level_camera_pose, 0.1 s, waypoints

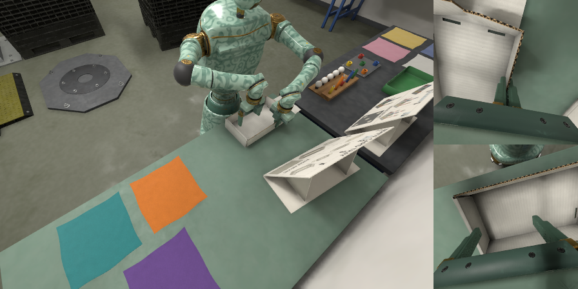R 166 730 663, 0 100 1, 81 -1 59, 110. L 312 779 664, -3 100 5, 59 6 -80, 2. Base. Camera 818, 0 82 57, 100 0 0
R541683416500600501581499559110 L578695416497600505559506420002 B500500500

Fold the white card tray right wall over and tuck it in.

R542683415499600500580500560110 L578695415497600505560506420000 B500501500
